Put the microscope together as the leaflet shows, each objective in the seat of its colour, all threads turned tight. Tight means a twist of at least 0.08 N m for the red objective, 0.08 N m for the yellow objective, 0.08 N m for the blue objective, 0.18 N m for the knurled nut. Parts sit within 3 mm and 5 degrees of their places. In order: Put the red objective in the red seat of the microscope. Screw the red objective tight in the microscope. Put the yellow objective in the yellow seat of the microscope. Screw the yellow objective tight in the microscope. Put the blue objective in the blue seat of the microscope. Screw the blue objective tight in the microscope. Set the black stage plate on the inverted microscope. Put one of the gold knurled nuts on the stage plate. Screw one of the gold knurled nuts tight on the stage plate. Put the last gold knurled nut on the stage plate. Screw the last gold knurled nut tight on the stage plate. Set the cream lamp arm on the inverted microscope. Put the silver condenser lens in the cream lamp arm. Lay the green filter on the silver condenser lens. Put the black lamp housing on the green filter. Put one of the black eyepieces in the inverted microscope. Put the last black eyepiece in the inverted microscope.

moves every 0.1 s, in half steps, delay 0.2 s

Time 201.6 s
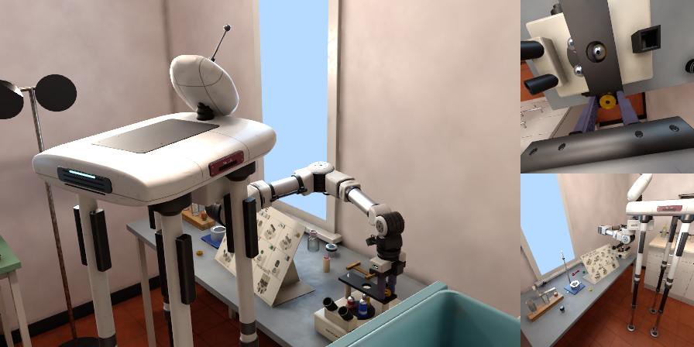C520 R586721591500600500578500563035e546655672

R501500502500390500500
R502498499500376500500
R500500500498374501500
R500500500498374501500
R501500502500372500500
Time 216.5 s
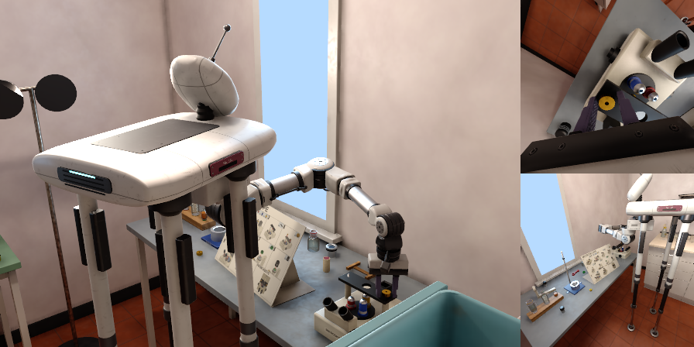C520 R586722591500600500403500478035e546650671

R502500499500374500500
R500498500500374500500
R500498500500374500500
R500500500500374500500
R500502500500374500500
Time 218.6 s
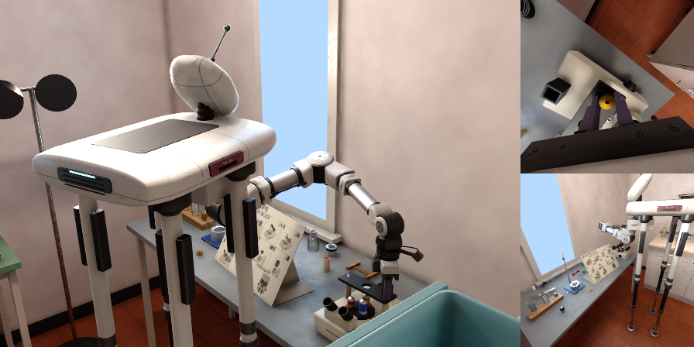C520 R586722591500600500464500407025e545646671

R501500497500620500500
R499500498500618500500
R499500498500618500500
R499500498500618500500
R499500498500620500500
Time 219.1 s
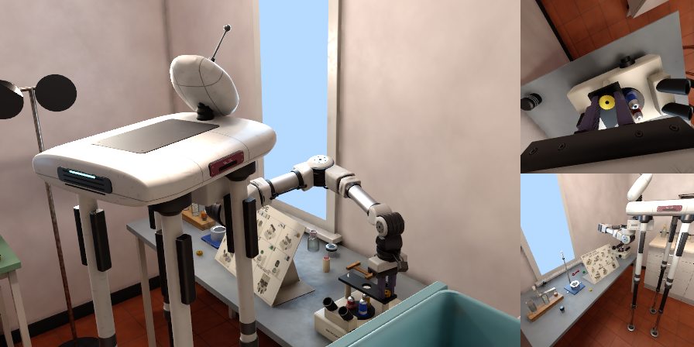C520 R586722592500600500402500482025e546650671

R498500496500620500500
R499500498500620500500
R499500498500618500500
R500500500500620500500
R500500500500620500500
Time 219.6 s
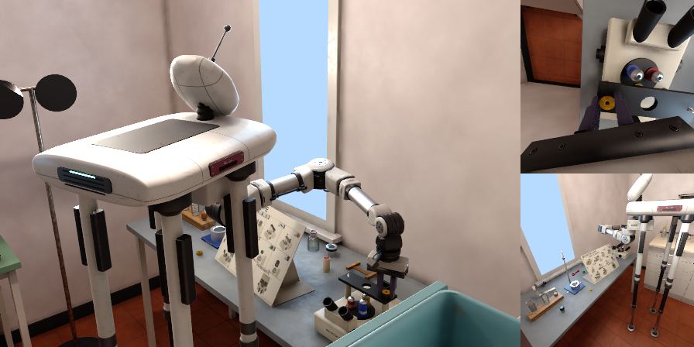C520 R586722591500600500426500567025e546652672

R502500499500620500500
R502500499500620500500
R501500497500620500500
R499500498500612500500
R499500498500576500500
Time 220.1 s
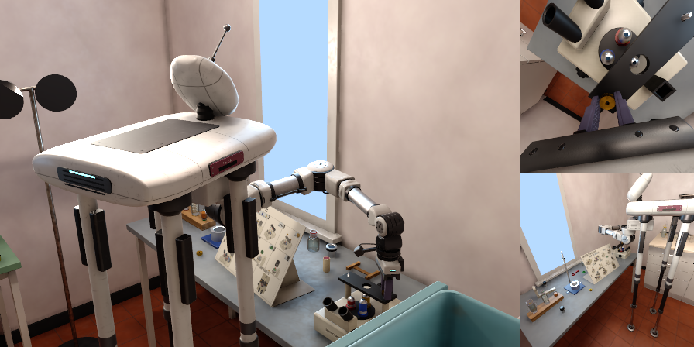C520 R586722592500600500518500598025e546654672

hold
hold
hold
R499500498500516500500
R499500498500530500500
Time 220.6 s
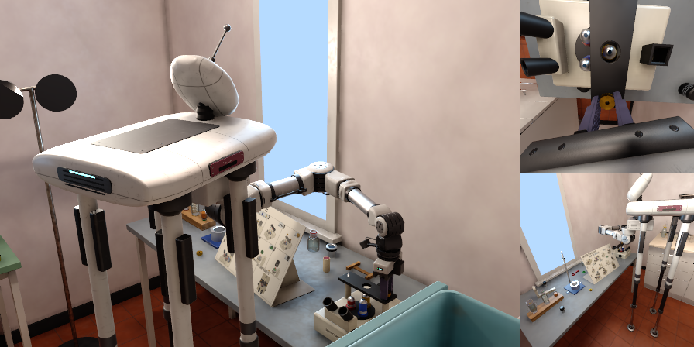C520 R586722592500600500558500582024e546655672

R499500498500526500500
hold
hold
R499500498500502500512
hold
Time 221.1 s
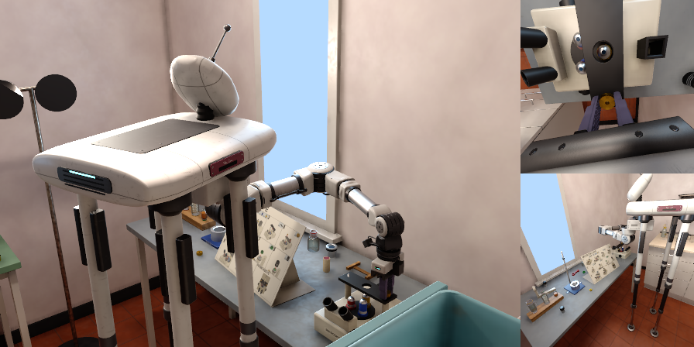C520 R586722592500600500569500573025e546655672

hold
hold
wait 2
R500498500
R500492500
R499482503
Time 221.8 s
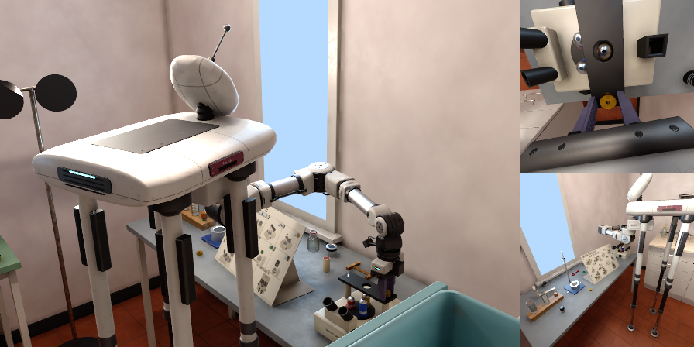C520 R586722591500600500569500572037e546655672

R494462514
R487442532500498500513
R476428556
R463424579498496501500
R452430596498486501500
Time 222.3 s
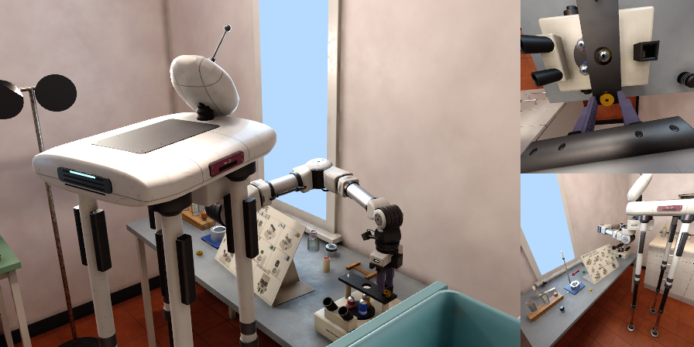C520 R583711597500600500569500573042e542649677

R443438605501476502500
R436446609501462502500
R431450609501452502500
R425456610501444502500
R422460609501442502500
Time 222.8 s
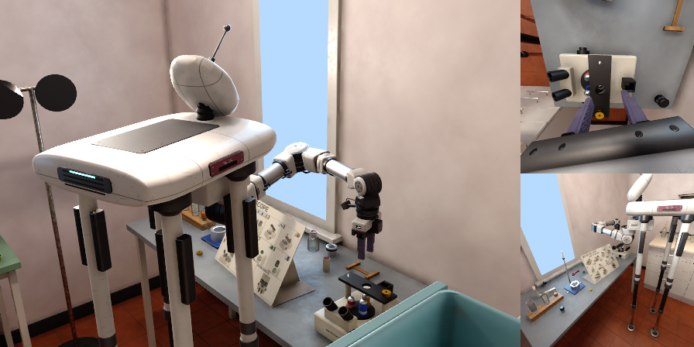C520 R571697620501600500553500585050e520641699

R419464607498440501500
R416468606498440501500
R412470606501442502500
R408472604501442502500
R407476602501440502500
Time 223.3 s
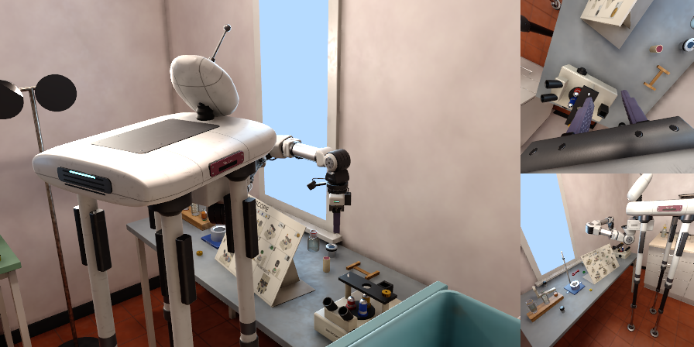C520 R551687647501600500506500600050e485637714

R404478601498440501500
R402482597498440501500
R400484597501440502500
R398488593501438502500
R393492589501436502500e340498438
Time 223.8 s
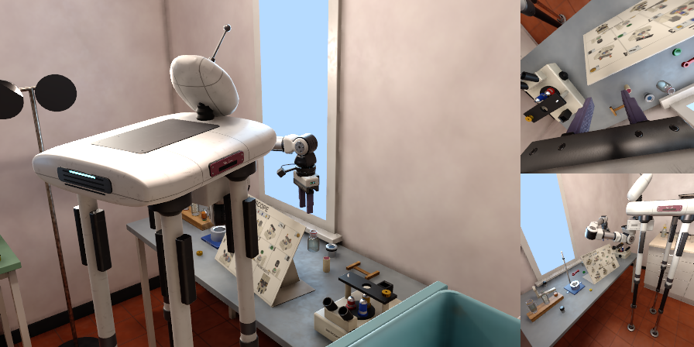C520 R525681674501600500452500588050e445639713

R389500584500436500500e347486416
R386510579501436502500e359496410
R385524573498436501500e375522410
R385538566498436501500
R386550563501436502500
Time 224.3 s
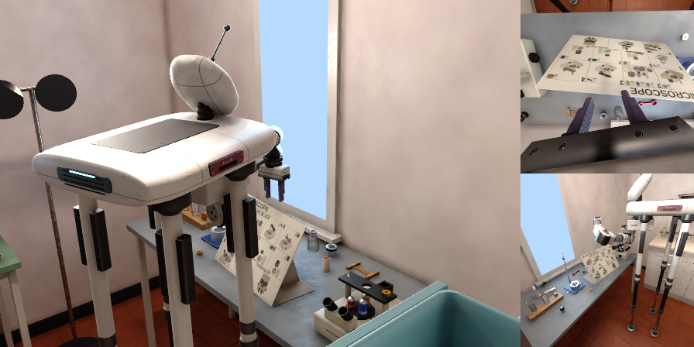C520 R497683695500600500413501550050e408641694

R391560558501434502500
R394568556501434502500
R399576556501434502500
R401580557501434502500
R404584558501434502500
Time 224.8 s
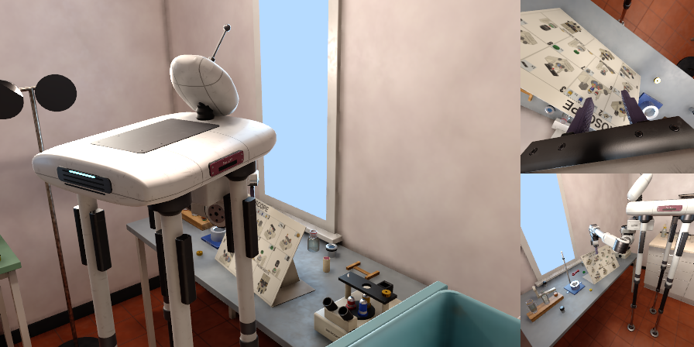C520 R473696708500600499400500500050e388651673

R406586557501438502500
R408588556503442501500
R408590556503454501500
R412592556501468502500
R418596555500482500500
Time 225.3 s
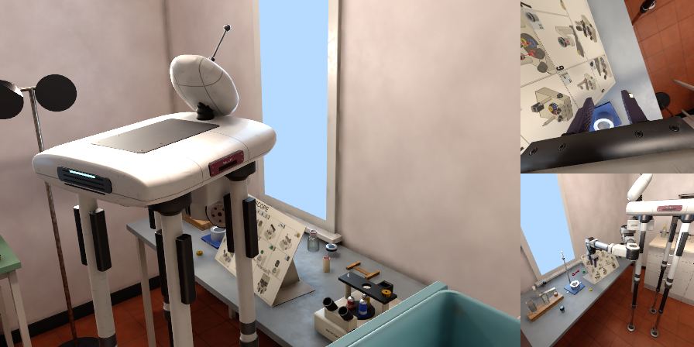C520 R446719723500600500416500446050e382662660

R425596551
R438588542501498502500
R453574532
R476552519
R490530510
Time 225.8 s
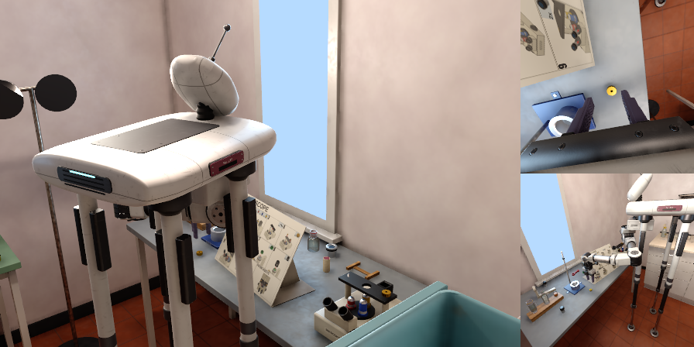C520 R430739734500600499421500439050e382672658

R497512504
hold
hold
hold
R502506499
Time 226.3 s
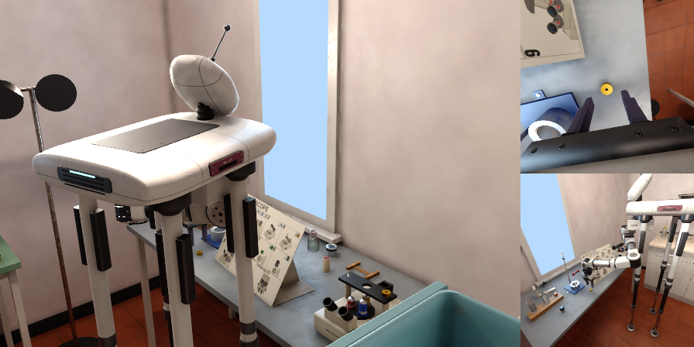C520 R428745736500600500421500439050e382673659

R502512499
R503524501
R501532502502500499485
R500540500
R500542500e504526500
R500538500e504526500
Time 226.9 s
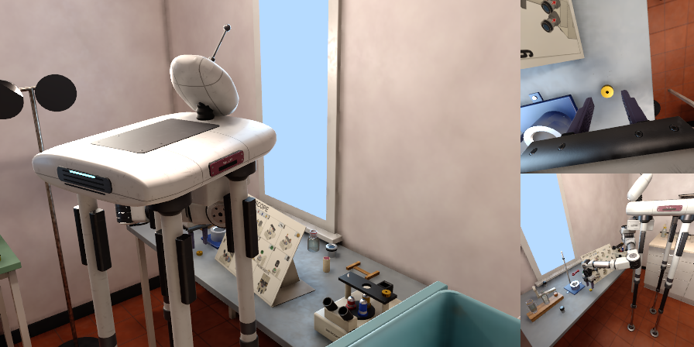C520 R428750736500600500421500439050e382676659

R500530500
R500520500
R500512500
hold
hold
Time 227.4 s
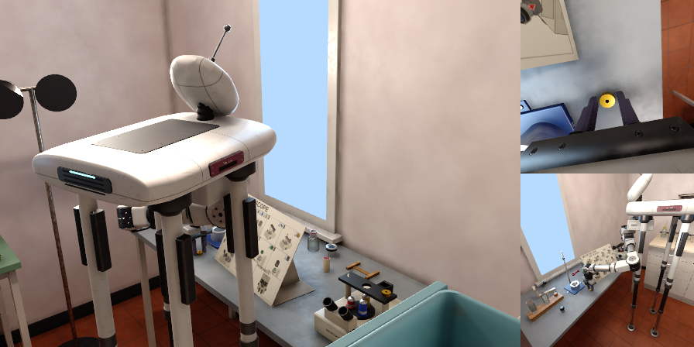C520 R428758736500600500421500439035e383680659

hold
R500500500500500500485
hold
hold
hold
hold
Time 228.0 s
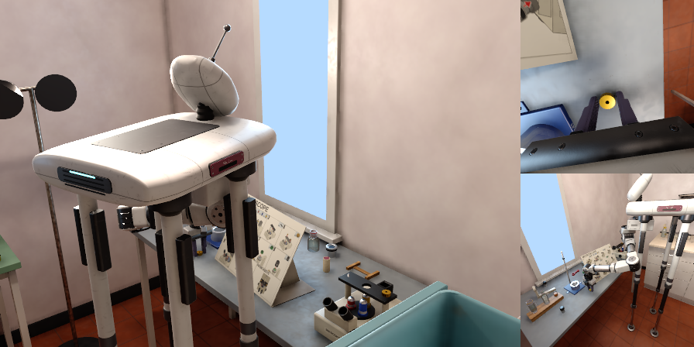C520 R428758736500600500421500439025e383681659

hold
R500494500500500500493
R500486500500500500504
R504468498
R509444495
R519418490
R535398481e491454496
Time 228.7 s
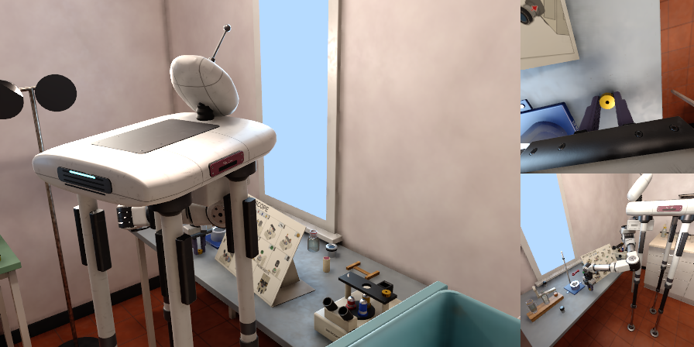C520 R428754735500600501421500439025e383677659

R554390469499494498500e496456502
R570392461499484498500e498458505
R581400457497470499500
R590408452497454499500
R594410450499442498500
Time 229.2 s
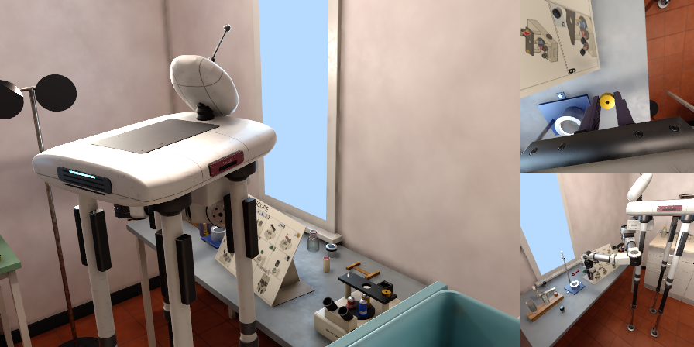C520 R442727727500600501427501431025e382666660

R596414446500436500500
R598418446499434498500
R601420446497432499500
R602422445499430498500
R604424444499430498500
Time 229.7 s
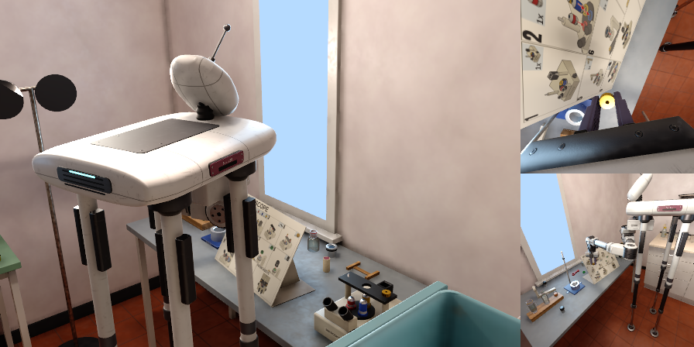C520 R463707715500600501467501406025e387653670

R608430443499430498500
R610434443499430498500
R613444440499428498500e584418564
R616452438499428498500e596444574
R618462432497428499500e609470585
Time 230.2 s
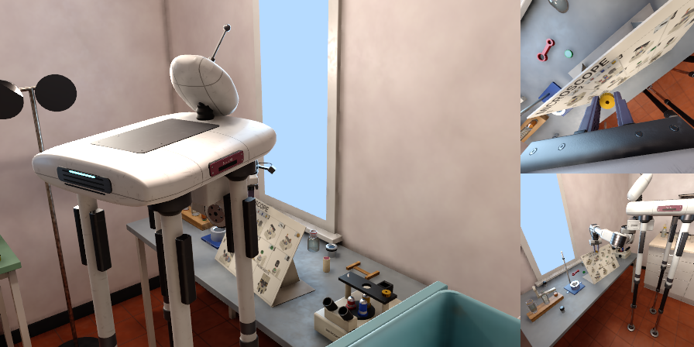C520 R489690701499600501526501403025e403633686

R619470430497426499500e620488588
R616480424499424498500e630496582
R614488421499424498500e642504574
R610496417499424498500e649508563
R605506412499426498500e654508547
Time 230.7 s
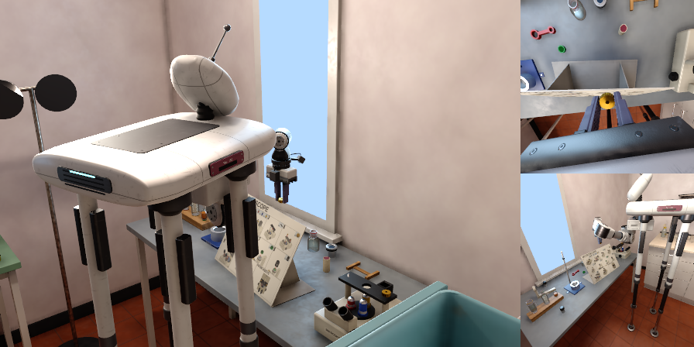C520 R521682682500600500582501443025e434628706

R598518407500432500500e657514534
R590528402500444500500e657514518
R583538397499460498500e657528509
R573548395499476498500e648522493
R563558394500488500500e640510477
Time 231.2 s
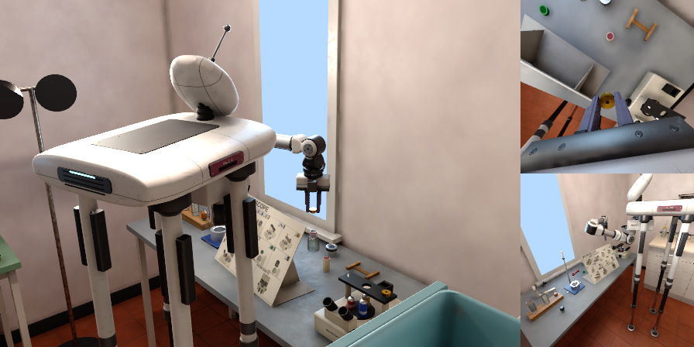C520 R543685661499600500599501489025e474631714

R557566395500494500500e631502464
R551572396499496498500e623510459
R542578400499496498500e616520454
R534578414
R525572432
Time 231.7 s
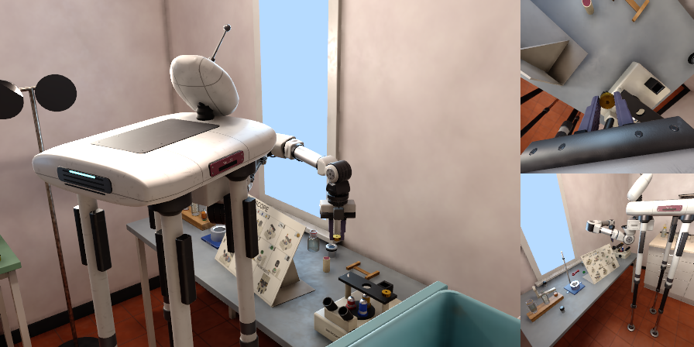C520 R557701634499600500600501498025e507634705

R518556457
R508536477
R502518492
hold
R500502500
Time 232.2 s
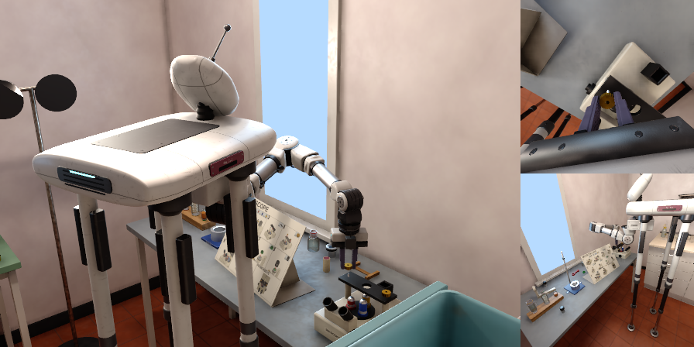C520 R562716621500600500600500499025e519639699

hold
hold
R501502502
R501504502
R501508502
R503510501
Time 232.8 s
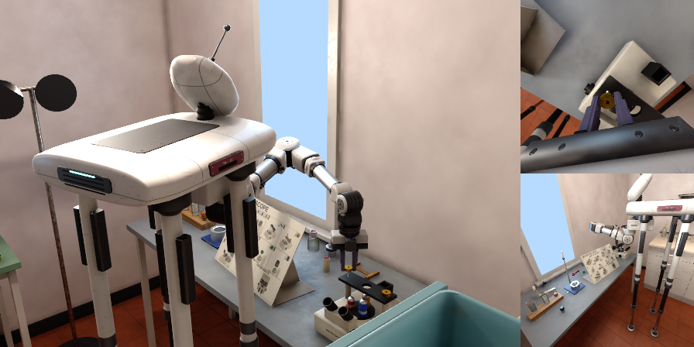C520 R562716621500600500600500499025e519640699

R503514501
R501516502
R500514500
R500510500
R500506500
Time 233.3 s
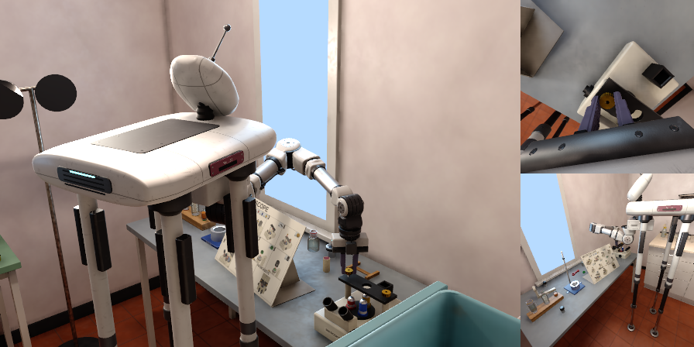C520 R563720622500600500600500499025e520641699

R500504500500508500500
R500504500500548500500
R502504499500592500500
R502504499500618500500
R502504499500624500500
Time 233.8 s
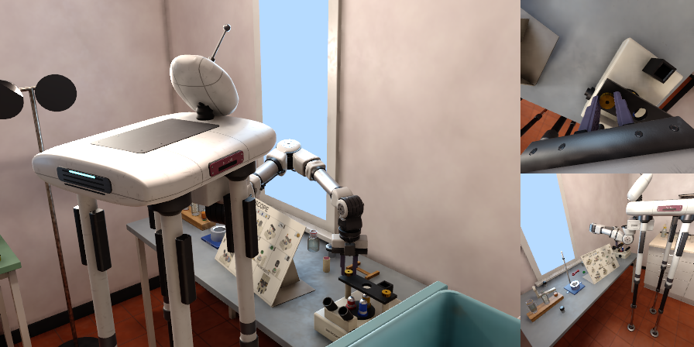C520 R563720622500600500595500469025e520643699

R502504499500626500500
R502504499499626498500
R500504500499626498500e500526504
R500504500500626500500
R500504500500626500500
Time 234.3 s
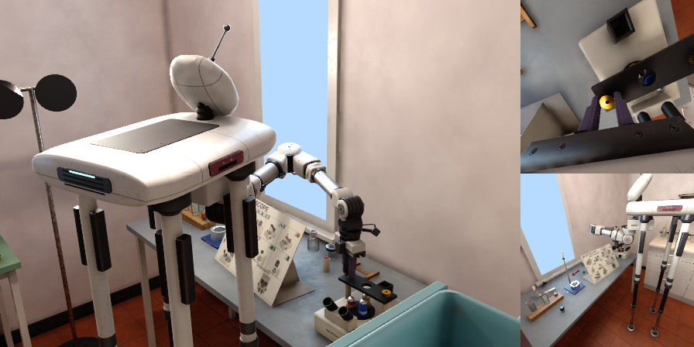C520 R563720621500600500519500402025e520646700

R499504498500626500500
R499504498500626500500
R499504498500626500500
R500504500500626500500
R500504500500626500500
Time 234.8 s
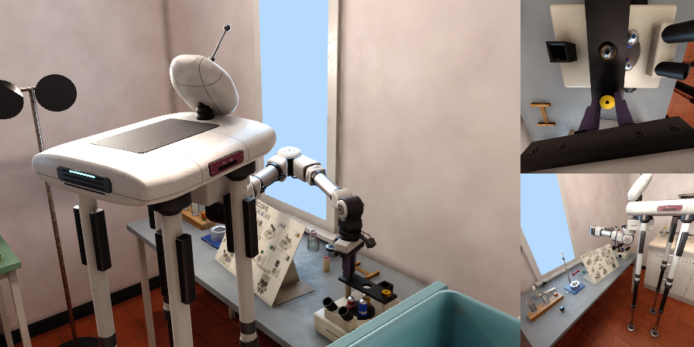C520 R563720621500600500423500436025e521649700

R500504500500624500500
R500504500500624500500e499514503
R500504500500626500500
R500504500500626500500
R500504500500626500500
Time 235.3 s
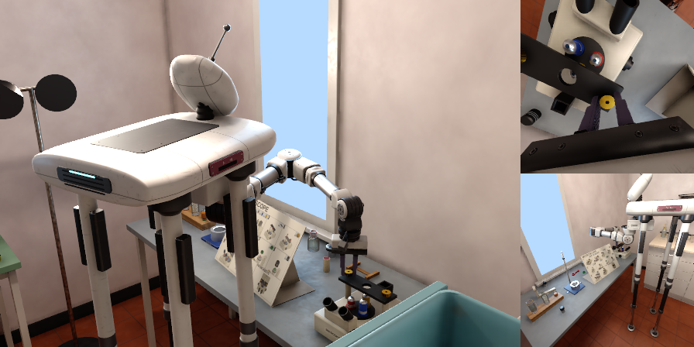C520 R563720621500600500412500547025e520652701

R500504500500626500500
R500504500500626500500
R500504500500626500500
R500504500500626500500
R500504500500626500500e501518502
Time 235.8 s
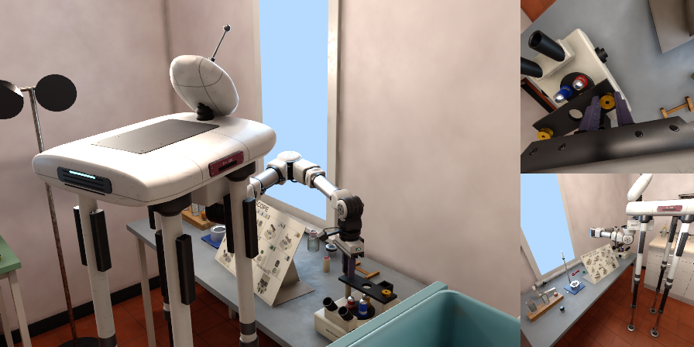C520 R563720621500600500499500600025e520653701

R500504500500626500500
R500504500500618500500
R500504500500578500500
R500504500500534500500
hold
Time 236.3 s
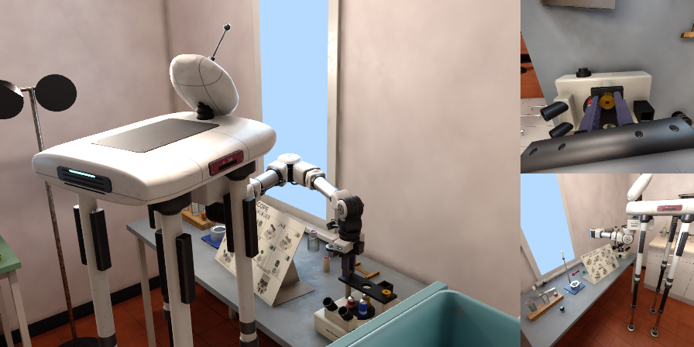C520 R563720622500600500576500565025e520655701

hold
R500504500500500500510
hold
hold
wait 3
R500500500500492500500
